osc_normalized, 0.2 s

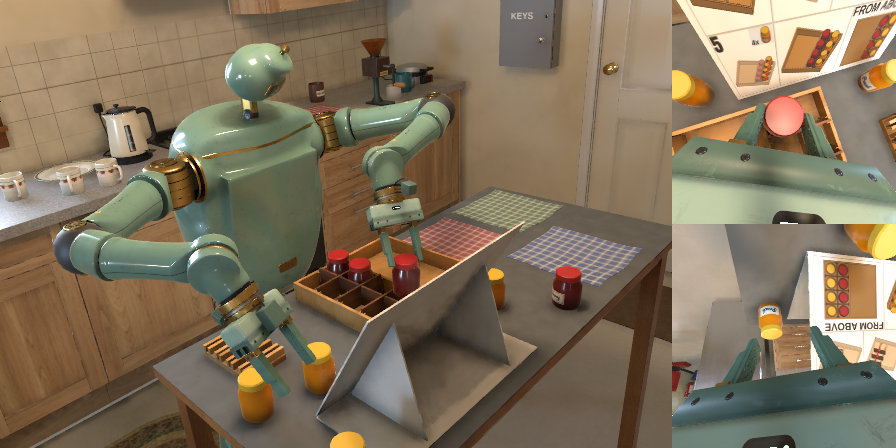R 646 -365 156, 54 20 -82, -33 94 0, 70. L 531 38 147, 48 -27 -83, -50 -86 -1, 51. Base. Camera 1242 -782 716, -68 61 -40, 69 72 -9

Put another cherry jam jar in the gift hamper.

[0.000, 0.000, 0.000, 0.000, 0.000, 0.000, -0.28, -0.001, -0.001, -0.031, 0.000, 0.000, 0.000, 0.25, 0.000, 0.000, 0.000]
